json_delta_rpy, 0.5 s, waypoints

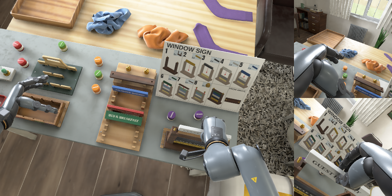R 437 -423 1116, 8 -8 -99, 95 -30 10, 7, tips 17 34 124, 24 58 125, 6 58 125, -13 42 57. L 576 80 1222, 24 -70 -67, -94 -35 3, 96, tips 17 13 122, 29 -106 123, 6 -107 125, -18 -107 121. Base. Camera 293 -209 1858, 36 -3 -93, -8 -100 0

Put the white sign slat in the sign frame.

{"right": {"position": {"x": 1.4, "y": -0.4, "z": -25.0}, "rotation": {"roll": 0.0, "pitch": 0.5, "yaw": 0.5}, "grip": 0.00, "thumb": {"thumb_x": 2.1, "thumb_y": 17.5, "thumb_z": -5.8}, "index": {"index_x": -1.0, "index_y": -7.9, "index_z": -2.9}, "middle": {"middle_x": 0.0, "middle_y": -8.4, "middle_z": -3.8}, "ring": {"ring_x": 0.1, "ring_y": 0.0, "ring_z": -0.1}}, "left": {"position": {"x": 0.3, "y": 0.1, "z": -0.2}}, "base": {"forward": -0.1, "left": 0.0, "turn_left": 0.0}}
